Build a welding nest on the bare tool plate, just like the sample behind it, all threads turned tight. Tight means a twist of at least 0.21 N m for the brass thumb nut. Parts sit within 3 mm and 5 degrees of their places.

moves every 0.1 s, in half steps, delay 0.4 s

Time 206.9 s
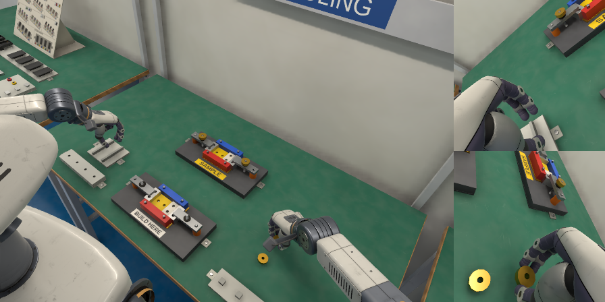C545 R541693362500600500472500596022t515527624i524564626m506564625r490542556l478542551e576616269 L414678438500600500437500423029t515475625i524431625m506431625r490460566l479461559e327618378

R393486546e481498607
R393486546502500499500e474498610
R395486545e465504609
R392486544e456506610
R395486545e448506608
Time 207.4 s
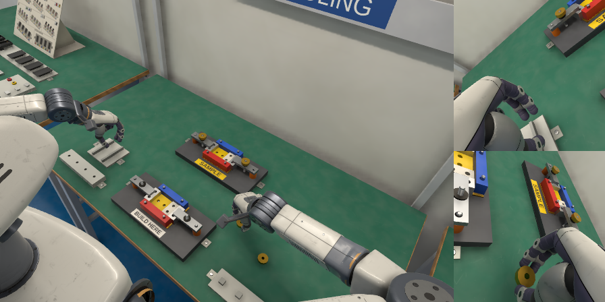C545 R515690373500600500472500596022t515527624i524564626m506564625r490542556l478542551e574615293 L414678438500600500437500423029t515475625i524431625m506431625r490460566l479461559e327618378

R393486546e440504607
R395486545e432500600
R393486546
R393484546t501517495i498491497m500492497r500501499
R394486543
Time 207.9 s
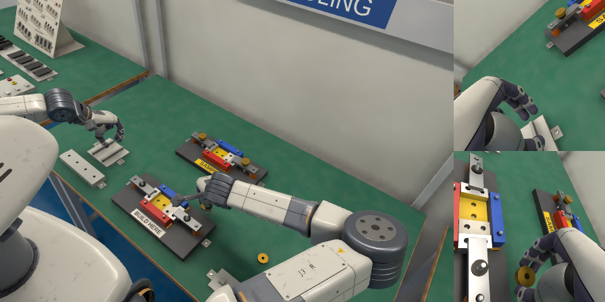C545 R492686383501600500472500596022t515527624i524564626m506564625r490542556l478542551e566616315 L414677438500600500437500423029t515475625i524431625m506431625r490460566l479461559e327618378

R397488544e414496573
R398490543
R401492543502500499500
R417502535
R439510527
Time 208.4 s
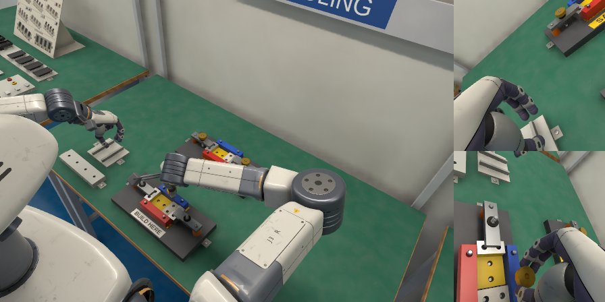C545 R463683396501600500472500596022t515527624i524564625m506564625r490543556l478542551e543617341 L414678438500600500437500423029t515475625i524431625m506431625r490460566l479461559e327618379

R469510514
hold
hold
hold
hold
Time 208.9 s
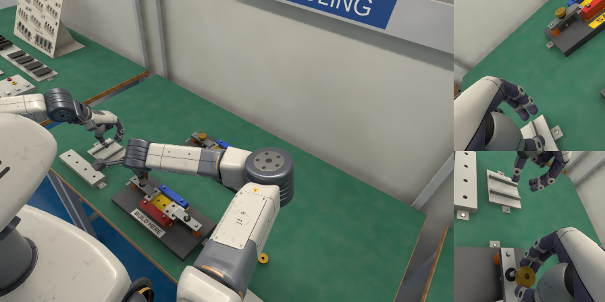C545 R444683404502600500472500596022t515527624i523564625m506564625r490543556l478542551e527618351 L414678438500600500437500423029t515475625i524431625m506431625r490460566l479461559e327618379

R499504498502498499500
R499510498502500496500
R500512500502500496500
R502512503
R502510503e498498501
